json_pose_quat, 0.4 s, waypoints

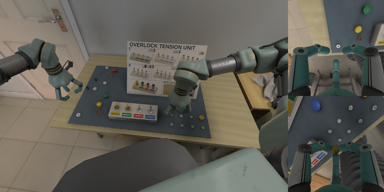R 376 -273 108, 0 0 -100, -98 20 0, 20, tips 0 -19 133, 15 8 133, -16 9 133. L 613 184 139, 0 0 -100, 0 -100 0, 36, tips 0 26 133, 23 -13 133, -23 -13 133. Base. Head -18 51. Camera 99 -25 658, 59 -20 -79, -32 -95 0
{"right": {"position": [0.376, -0.273, 0.108], "rotation": [0.002, 0.631, -0.776, 0.001], "gripper": 0.020, "thumb": [0.000, -0.019, 0.133], "index": [0.015, 0.008, 0.133], "middle": [-0.016, 0.009, 0.133]}, "left": {"position": [0.613, 0.184, 0.139], "rotation": [0.000, 1.000, 0.000, 0.001], "gripper": 0.036, "thumb": [0.000, 0.026, 0.133], "index": [0.023, -0.013, 0.133], "middle": [-0.023, -0.013, 0.133]}, "base": [0.000, 0.000, 0.000], "head": [-0.321, 0.898]}

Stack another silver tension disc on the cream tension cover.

{"right": {"position": [0.468, -0.132, 0.102], "rotation": [0.002, 0.547, -0.837, 0.001], "gripper": 0.005, "thumb": [0.000, -0.014, 0.130], "index": [0.006, 0.004, 0.127], "middle": [-0.008, 0.004, 0.128]}, "left": {"position": [0.613, 0.185, 0.139], "thumb": [0.000, 0.027, 0.133]}}
